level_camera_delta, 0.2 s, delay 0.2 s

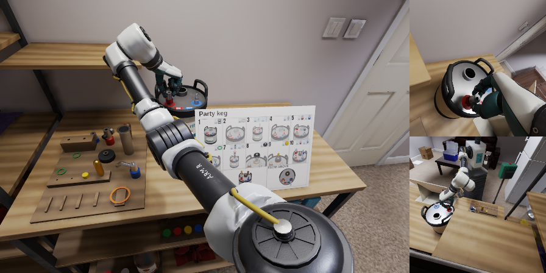R -106 370 660, 0 100 0, 76 0 65, 14, tips 15 32 124, 24 61 126, 7 61 126, -10 41 57, -22 41 52. Base. Head -56 38. Camera 609, 5 65 75, 100 -7 0

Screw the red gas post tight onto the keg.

R502500499500408500507t500496500i499503499m500503499r501500501l500499501 B500500500
